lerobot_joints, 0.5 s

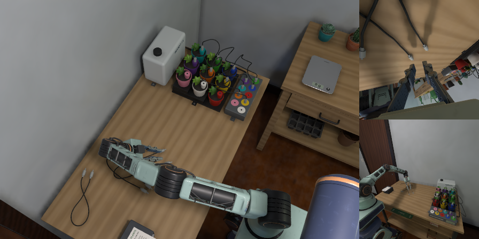R joints -19 74 -34 57 2 85 -33, 549 -100 86, -47 -50 -73, 56 -81 19, 24. Torso joints 399. Base. Camera 179 416 1511, 22 -44 -87, -89 -46 0
{"j1.pos": -18.8, "j2.pos": 73.7, "j3.pos": -34.0, "j4.pos": 56.9, "j5.pos": 1.9, "j6.pos": 84.7, "j7.pos": -33.0, "grip.pos": 18, "t1.pos": 398.8, "forward.pos": 0.0, "left.pos": 0.0, "turn_left.pos": 0.0}

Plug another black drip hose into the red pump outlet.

{"j1.pos": -16.0, "j2.pos": 80.1, "j3.pos": -29.5, "j4.pos": 46.3, "j5.pos": 1.5, "j6.pos": 92.1, "j7.pos": -40.6, "grip.pos": 18, "t1.pos": 398.9, "forward.pos": 0.0, "left.pos": 0.0, "turn_left.pos": 0.0}
